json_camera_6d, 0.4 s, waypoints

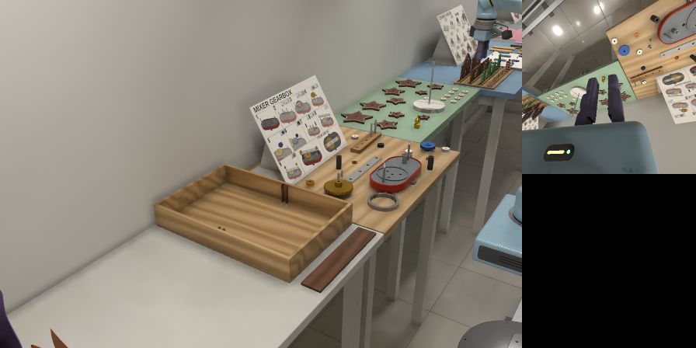R 738 -399 1757, 4 89 46, -78 31 -54, 15. Base. Camera 1702, -4 -89 -46
{"arm": {"position": [0.738, -0.399, 1.757], "rotation": [0.620, 0.335, -0.710, -0.784, 0.314, -0.536], "gripper": 0.015}, "base": [0.000, 0.000, 0.000]}

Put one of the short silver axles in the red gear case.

{"arm": {"position": [0.623, -0.369, 1.761], "rotation": [0.452, 0.387, -0.804, -0.891, 0.241, -0.385], "gripper": 0.015}, "base": [0.000, 0.000, 0.000]}
